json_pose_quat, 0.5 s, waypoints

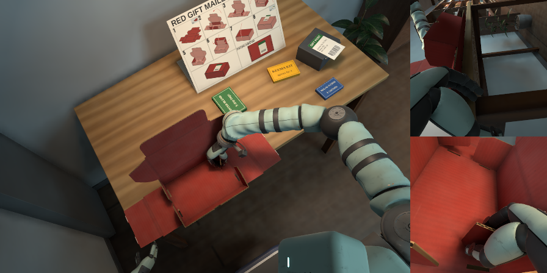R 526 -41 794, -27 -5 -96, 39 91 -16, 0, tips 14 34 103, 17 43 102, 3 44 102. L 431 328 737, 80 -10 -59, -10 95 -30, 53, tips 12 -7 104, 18 -72 106, 4 -72 105. Base. Camera 179 91 1811, 42 -13 -90, -51 -85 -12
{"right": {"position": [0.526, -0.041, 0.794], "rotation": [0.130, -0.209, -0.968, 0.052], "gripper": 0.000, "thumb": [0.014, 0.034, 0.103], "index": [0.017, 0.043, 0.102], "middle": [0.003, 0.044, 0.102]}, "left": {"position": [0.431, 0.328, 0.737], "rotation": [0.439, -0.112, 0.884, -0.113], "gripper": 0.053, "thumb": [0.012, -0.007, 0.104], "index": [0.018, -0.072, 0.106], "middle": [0.004, -0.072, 0.105]}, "base": [0.000, 0.000, 0.000]}

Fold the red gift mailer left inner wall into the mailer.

{"right": {"position": [0.525, -0.043, 0.781], "rotation": [0.136, -0.209, -0.967, 0.059], "thumb": [0.018, 0.064, 0.084], "index": [0.016, 0.027, 0.094], "middle": [0.004, 0.036, 0.099]}, "left": {"position": [0.434, 0.328, 0.744], "rotation": [0.440, -0.126, 0.883, -0.098], "thumb": [0.012, -0.006, 0.104]}}
